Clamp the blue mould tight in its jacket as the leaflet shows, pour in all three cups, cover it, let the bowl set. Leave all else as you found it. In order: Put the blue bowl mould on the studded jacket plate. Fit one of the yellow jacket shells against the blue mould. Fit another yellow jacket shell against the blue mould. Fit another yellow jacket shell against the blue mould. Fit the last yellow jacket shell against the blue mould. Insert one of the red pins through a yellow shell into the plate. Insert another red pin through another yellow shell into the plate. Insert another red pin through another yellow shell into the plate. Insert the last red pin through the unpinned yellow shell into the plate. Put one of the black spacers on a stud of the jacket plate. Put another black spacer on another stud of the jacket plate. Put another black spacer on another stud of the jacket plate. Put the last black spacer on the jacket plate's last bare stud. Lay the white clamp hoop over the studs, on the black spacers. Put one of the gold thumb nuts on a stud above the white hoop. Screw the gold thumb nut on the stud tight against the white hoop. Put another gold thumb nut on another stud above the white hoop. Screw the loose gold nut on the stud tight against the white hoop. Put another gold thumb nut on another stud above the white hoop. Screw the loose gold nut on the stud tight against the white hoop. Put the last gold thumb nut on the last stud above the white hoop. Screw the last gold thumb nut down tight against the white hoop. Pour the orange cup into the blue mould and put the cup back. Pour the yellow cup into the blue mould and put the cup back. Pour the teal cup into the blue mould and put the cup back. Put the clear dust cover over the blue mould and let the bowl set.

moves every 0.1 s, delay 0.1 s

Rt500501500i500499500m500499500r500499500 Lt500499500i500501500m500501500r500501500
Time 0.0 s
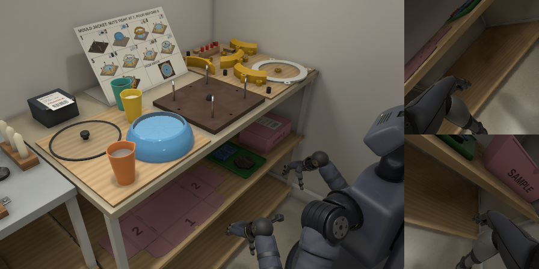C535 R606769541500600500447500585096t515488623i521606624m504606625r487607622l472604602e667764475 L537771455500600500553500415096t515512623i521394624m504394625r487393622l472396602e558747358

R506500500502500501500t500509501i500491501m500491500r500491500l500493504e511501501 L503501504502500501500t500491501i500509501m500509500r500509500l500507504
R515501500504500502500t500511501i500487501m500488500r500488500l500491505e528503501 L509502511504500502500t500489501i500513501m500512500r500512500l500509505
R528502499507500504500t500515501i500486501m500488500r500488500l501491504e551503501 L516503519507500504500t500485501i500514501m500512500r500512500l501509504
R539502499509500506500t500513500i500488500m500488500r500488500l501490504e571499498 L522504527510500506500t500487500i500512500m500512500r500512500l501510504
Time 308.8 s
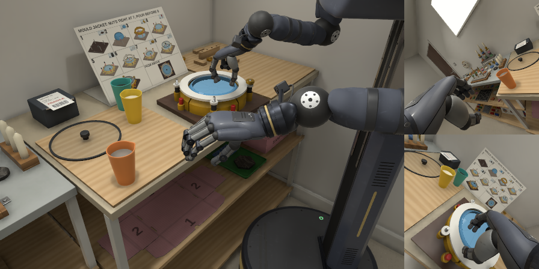C535 R515616497500600500418500558041t515519624i523574625m507574625r490540566l479539560e602585527 L498601377450587501586550499044t515482624i521424625m504423625r488423621l473422609e617558349

R495497553500502500500e505488535
R494496554500502500500e504486536
R494496554500502500500e505485533
R495496554e506485531
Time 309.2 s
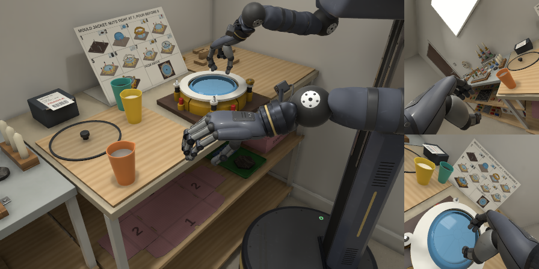C535 R513614520500600500420500560041t515519624i523574625m507574625r490540566l479539560e605580541 L498601378450586501586550499044t515482624i521424625m504423625r488423621l473422609e617558349

R495496554500502500500e506484530
R495496553e505483528
R494496553501502500500e504482526
R493497554
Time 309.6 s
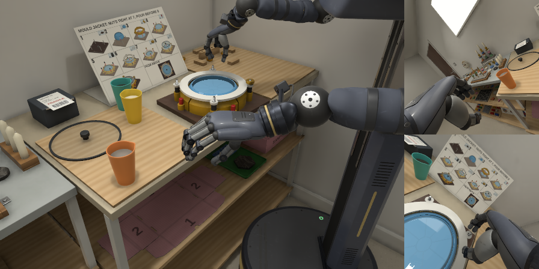C535 R511613543500600499421501562041t515519624i523574625m507574625r490540566l479539560e607573555 L498601378450587501586550499044t515482624i521424625m504423625r488423621l473422609e617558349

R492497554500502500500
R490497553
R486496552501502500500
R483497551
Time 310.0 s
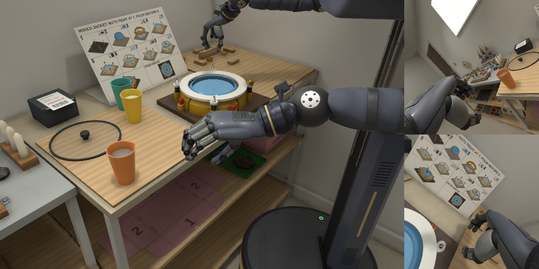C535 R507611567500600499423501563041t515519624i523574625m507574625r490540566l479539560e607566564 L498601378450587501586550499044t515482624i521424625m504423625r488423621l473422609e617558349

R481498550500501501500
R478498549500501501500
R476498547
R473498546
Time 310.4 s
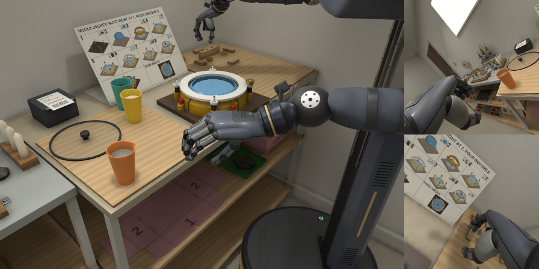C535 R500610587500600500424500565041t515519624i523574625m507574625r490540566l479539560e599561570 L498601378450586501586550499044t515482624i521424625m504423625r488423621l473422609e617558349

R470499544
R467499543
R465500541
R466500538
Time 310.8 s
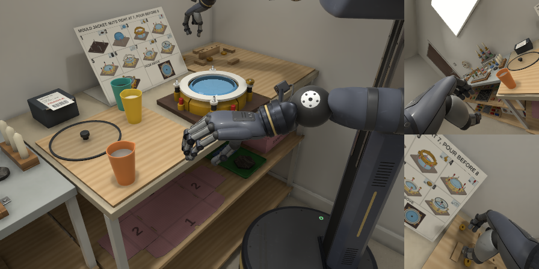C535 R486610609500600499424500565041t515519624i523574625m507574625r490540566l479539560e583558572 L498601378450586501586550499044t515482624i521424625m504423625r488423621l473422609e617558349

R472500529
R480500520
R489500510
hold
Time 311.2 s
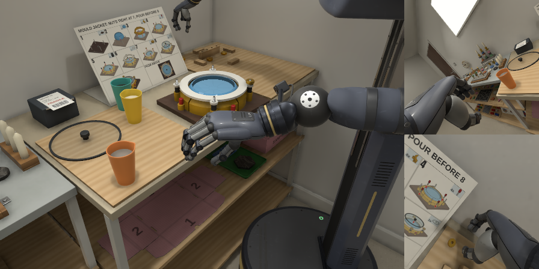C535 R474610623500600499424500565041t515519624i523574625m507574625r490540566l479539560e564552570 L498601378450587501587550499044t515482624i521424625m504423625r488423621l473422609e617558349

hold
hold
R500501500
R500505500e500503501 L500505500e500505500
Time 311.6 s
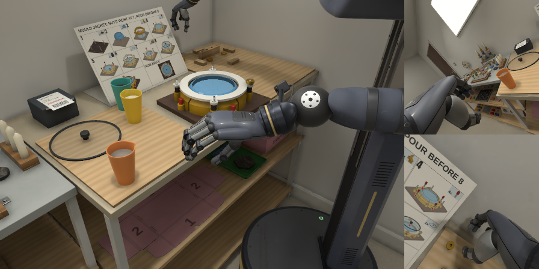C535 R473610623500600500424500565041t515519624i523574625m507574625r490540566l479539560e562552570 L498601378450586501586550499044t515482624i521424625m504423625r488423621l473422609e617558349

R500512500e500511501 L500512500e500512500
R500519500e500518500 L500520500e500519501
R500525500e498521499 L500525500e500523503
R500524500e499521499 L500524500e500523502
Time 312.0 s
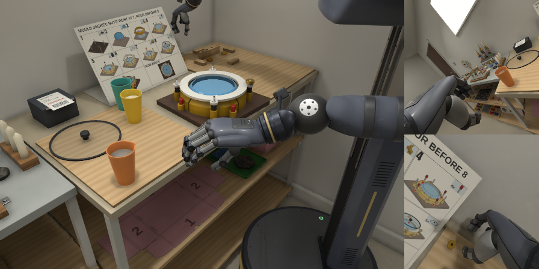C535 R474615624500600500424500565041t515519624i523574625m507574625r490540566l479539560e562556570 L498606378450587501587550499044t515482624i521424625m504423625r488423621l473422609e617562350

R500521500e500521500 L500521500e500521500
R500520500e500521500 L500520500e500521500
R500520500e500521500 L500520500e500521500
R500518500e500520501 L500518500e500519498
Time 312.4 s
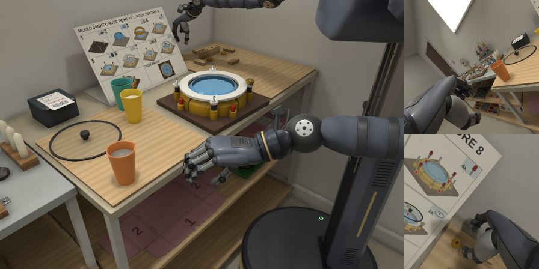C535 R473625624500600500424500565041t515519624i523574625m507574625r490540566l479539560e562565570 L498616378450587501587550499044t515482624i521424625m504423625r488423621l473422609e617572351

R500513500e502518502 L500513500e499515495
Le500507496
hold
hold
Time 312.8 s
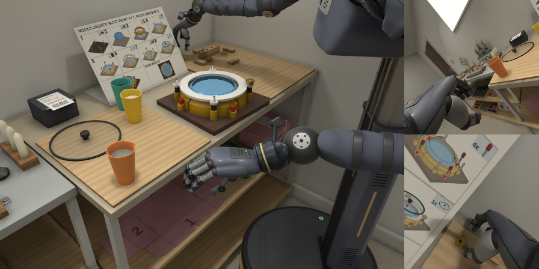C535 R473631624500600500424500565041t515519624i523574625m507574625r490540566l479539560e562573570 L498622378450587501587550499044t515482624i521424625m504423625r488423621l473422609e617579349

hold
hold
R500509499 L500500500
R501518499
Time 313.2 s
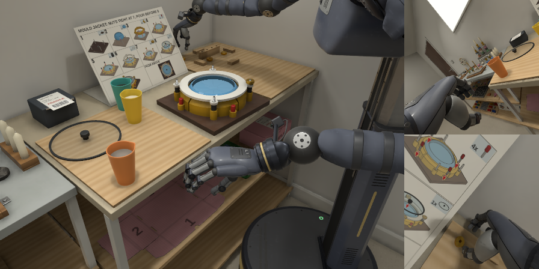C535 R473631624500600500424500565041t515519624i523574625m507574625r490540566l479539560e562572570 L498622378450586501586550499044t515482624i521424625m504423625r488423621l473422609e617578349

R501524500
R501526500t500504500i500497500m500496500
R500523499m500495500
R500516500t500504500i500496500m500495500
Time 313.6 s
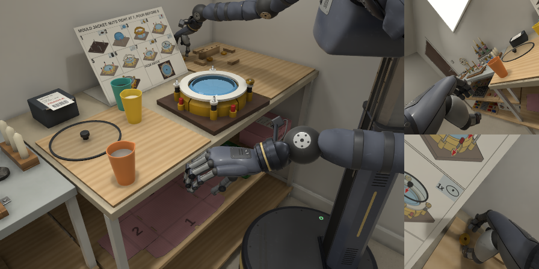C535 R474640623500600500424500565039t515519624i523574625m507574625r490540566l479539560e559574567 L498622378450587501586550499044t515482624i521424625m504423625r488423621l473422609e617578349

R500508500t500504500i500497500m500495500
Rt500504500i500497500m500495500
Rt500504500i500497500m500495500
Rt500504500i500497501m500495500
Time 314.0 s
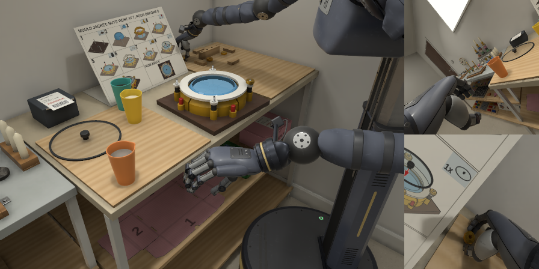C535 R474644623500600500424500565029t515525624i523569625m507567625r490540566l479539560e557574566 L498622378450587501587550499044t515482624i521424625m504423625r488423621l473422609e617578349

Rt500499500i500497501m500499500
Ri500496500
Ri500494500
Ri500494500
